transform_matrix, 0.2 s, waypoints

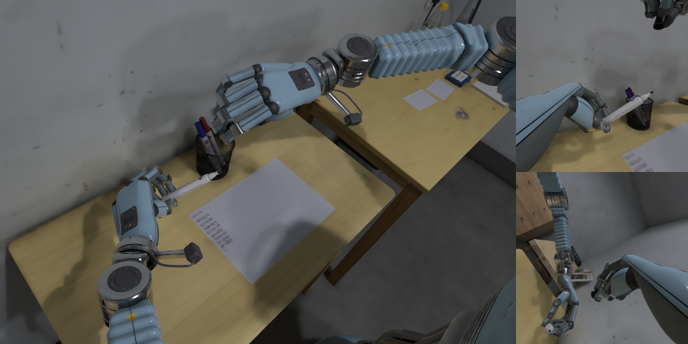R 586 146 289, 41 44 -80, -9 89 44, 4, tips 17 81 126, 25 102 127, 6 102 127, -11 96 122, -28 99 106. L 650 229 102, 4 -66 -75, -94 22 -24, 10, tips 16 -75 126, 25 -100 127, 6 -102 128, -11 -94 122, -28 -97 106. Camera 320 438 665, 36 -54 -76, -68 -71 18
right matrix: -0.907 -0.092 0.411 0.586 0.107 0.893 0.437 0.146 -0.407 0.441 -0.800 0.289; gripper: 0.004; thumb: 0.017 0.081 0.126; index: 0.025 0.102 0.127; middle: 0.006 0.102 0.127; ring: -0.011 0.096 0.122; little: -0.028 0.099 0.106
left matrix: -0.327 -0.944 0.042 0.650 -0.722 0.221 -0.656 0.229 0.610 -0.245 -0.754 0.102; gripper: 0.010; thumb: 0.016 -0.075 0.126; index: 0.025 -0.100 0.127; middle: 0.006 -0.102 0.128; ring: -0.011 -0.094 0.122; little: -0.028 -0.097 0.106

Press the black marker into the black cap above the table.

right matrix: -0.907 -0.092 0.412 0.586 0.108 0.893 0.436 0.147 -0.408 0.440 -0.800 0.289; gripper: 0.000; thumb: 0.020 0.096 0.119; index: 0.024 0.089 0.123; middle: 0.006 0.094 0.124; ring: -0.011 0.096 0.123
left matrix: -0.248 -0.965 0.082 0.640 -0.675 0.111 -0.730 0.224 0.695 -0.236 -0.679 0.109; gripper: 0.000; thumb: 0.020 -0.091 0.119; index: 0.023 -0.087 0.124; middle: 0.006 -0.092 0.124; ring: -0.011 -0.094 0.123
